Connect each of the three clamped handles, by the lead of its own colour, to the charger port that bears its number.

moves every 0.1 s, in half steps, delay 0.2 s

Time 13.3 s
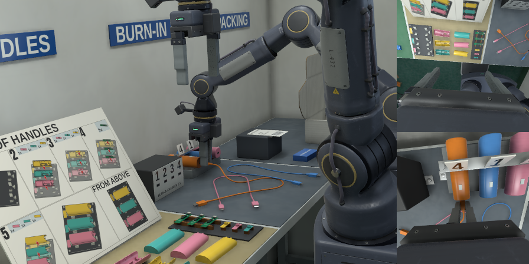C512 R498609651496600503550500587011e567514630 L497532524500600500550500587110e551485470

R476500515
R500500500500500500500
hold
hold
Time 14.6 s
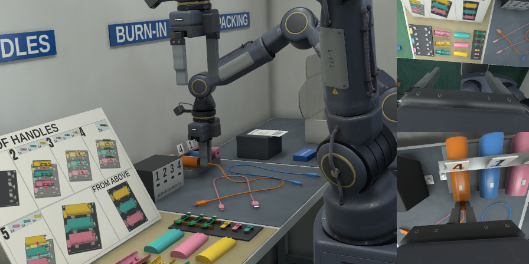C512 R498610651498600501549500587011e566515631 L496532524500600500550500587110e551485470

R504498498501500503500
R508500495502500504500
R509500497502500504500
R507498497502500504500
R506496499
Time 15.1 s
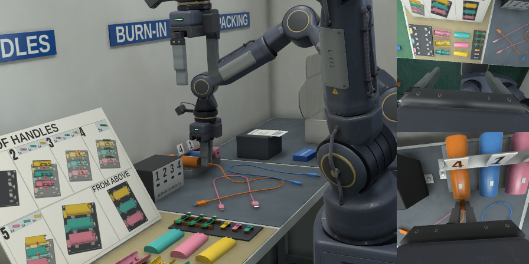C512 R498610650496600502549500587011e567514630 L496532524500600500550500587110e551485470

hold
hold
hold
hold
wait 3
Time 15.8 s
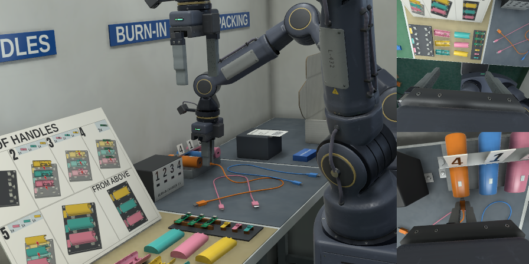C512 R499609650495600503549500587011e568512630 L496532524500600500550500587110e551485470

R501498498
R498496499
R494496501
R491498503
R491500506
R491498506
R491500506500500500500
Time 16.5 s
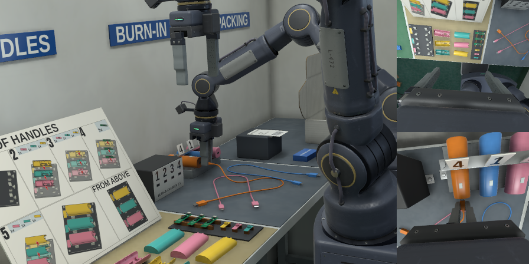C512 R498609651495600503549500587011e567513630 L496532524500600500550500587110e551485470

R486500510
R483500511
R481500511
R478500512
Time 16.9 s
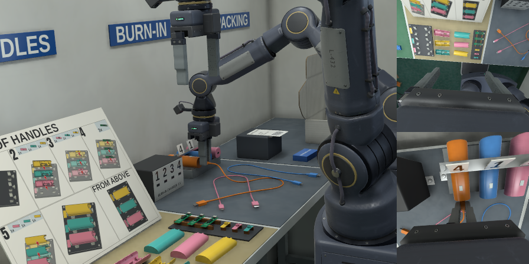C512 R497609651497600502549500587011e566515630 L497532524500600500550500587110e551485470

R478500512
R500500500500500500500
hold
hold
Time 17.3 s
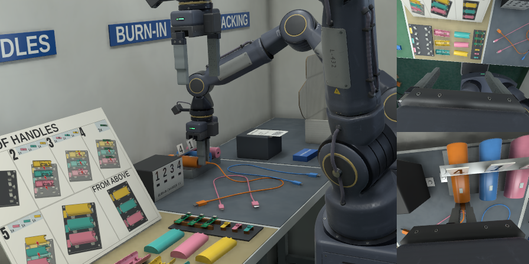C512 R496609652498600501549500587011e564517631 L497532524500600500550500587110e551485470

hold
hold
hold
R500500500
R501500498
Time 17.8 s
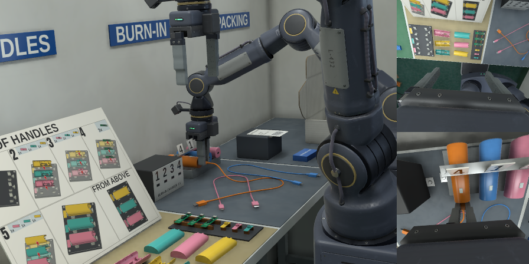C512 R496609652499600501549500587011e565516630 L496532524500600500550500587110e551485470

hold
hold
R504500498
hold
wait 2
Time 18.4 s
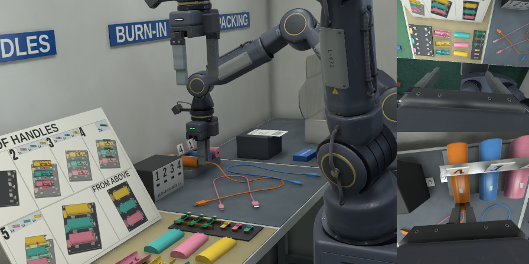C512 R496609652498600502549500587011e565516630 L496532524500600500550500587110e551485470

R504500498500500500510
R504500498500500500508
hold
hold
hold
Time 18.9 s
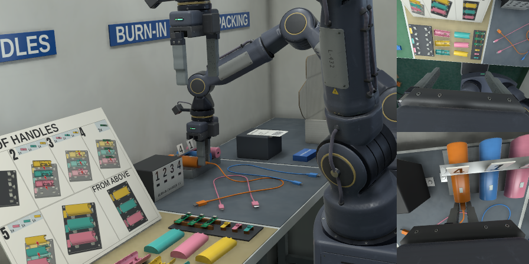C512 R496609651498600502549500587016e565515630 L496532524500600500550500587110e551485470

R500498500
R500492500
R503482499
R506468487500494500515
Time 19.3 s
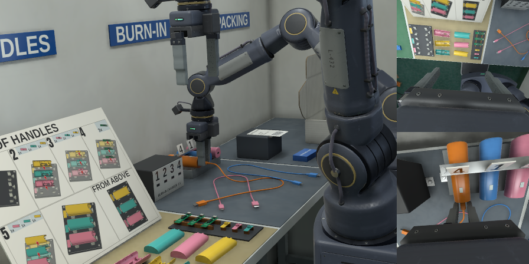C512 R496609651498600502549500587019e565515630 L496532524500600500550500587110e551485470

R506454468498486499500
R502462442498472499500
R497482410500454500500
R494502389501442498500
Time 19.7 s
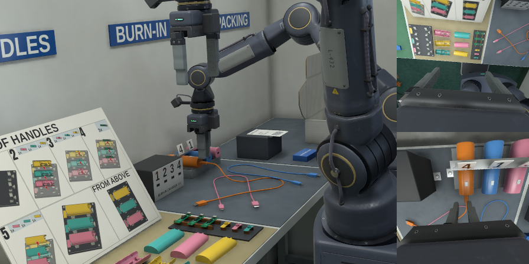C512 R497602647498600501543500590023e567512629 L496532524500600500550500587110e551485470

R492506383499440497500
R494508381499438497500
R494508384499438497500
R494512391498442499500
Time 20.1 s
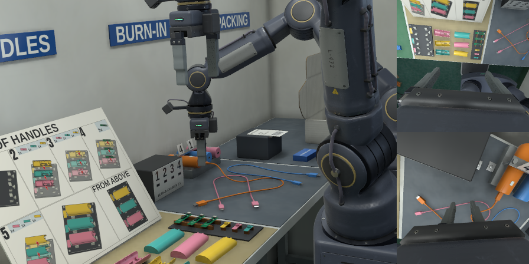C512 R495602626499600500507500600034e566508623 L496532524500600500550500587110e551485470

R497518402500448500500
R498522418500458500500
R498522437500472500500
R499518454498484499500
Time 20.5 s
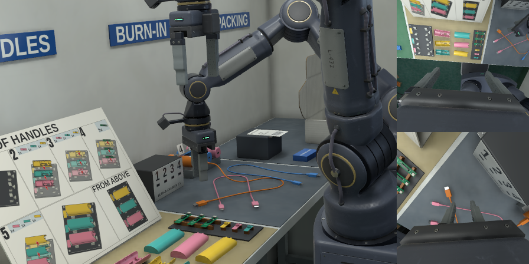C512 R493605600500600500460500592034e561509617 L496532524500600500550500587110e551485470

R500510474
R501506487
R503502495
R502500497
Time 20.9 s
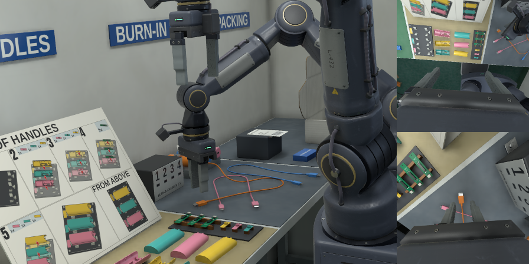C512 R493609592501600500451500587034e557511613 L496532524500600500550500587110e551485470

hold
hold
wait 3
R503510502502500501494
R506522502
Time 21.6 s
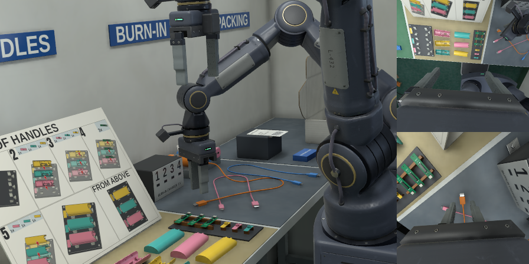C512 R493609591501600500451501587034e557511612 L496532524500600500550500587110e551485470

R506534499
R504540500
R503532502
R502518501
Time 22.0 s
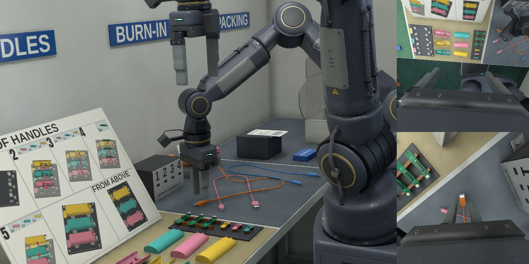C512 R493614591500600500451500587028e555512612 L496532524500600500550500587110e551485470

R503508499
hold
R503500499500500500472
hold
